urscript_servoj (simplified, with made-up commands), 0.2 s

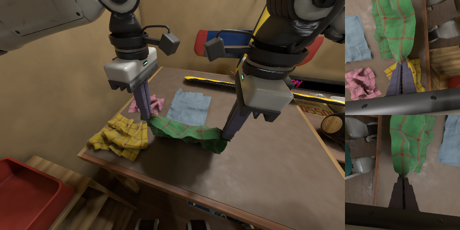R joints 111 41 -80 120 -64 102 11, 332 -145 984, 1 0 -100, 95 -30 1, 3. L joints 109 26 -83 101 110 -102 -30, 404 81 985, 0 0 -100, -95 30 0, 3. Torso joints 259. Base. Head 0 45. Camera 152 0 1230, 71 0 -71, 0 -100 0
right: servoj([1.9298, 0.7226, -1.3933, 2.1030, -1.1252, 1.7814, 0.1884])
right: rq_move(250)
left: servoj([1.8952, 0.4608, -1.4452, 1.7552, 1.9130, -1.7778, -0.5293])
left: rq_move(249)
set_torso([0.259])
set_base([0.000, 0.000, 0.0000])
set_head([0.0024, 0.7857])

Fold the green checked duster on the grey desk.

right: servoj([2.0851, 0.7094, -1.4231, 2.0010, -1.0040, 1.8256, 0.1314])
right: rq_move(255)
left: servoj([2.0466, 0.4245, -1.4923, 1.6468, 2.0327, -1.8005, -0.5846])
left: rq_move(244)
set_torso([0.258])
set_base([0.000, 0.000, 0.0004])
set_head([0.0048, 0.7855])
